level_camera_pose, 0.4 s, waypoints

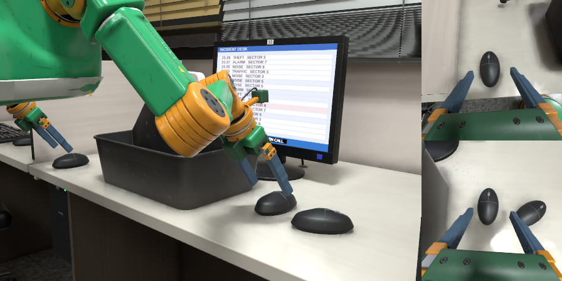R 112 236 813, 44 82 36, 63 0 -77, 80. L -424 234 1196, 45 77 44, 70 0 -71, 80. Camera 299, 0 18 98, 100 1 0
R528559453544582536563500423080 L394558549545577544570500429080

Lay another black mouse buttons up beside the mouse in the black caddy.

R532571460543583536564499423080
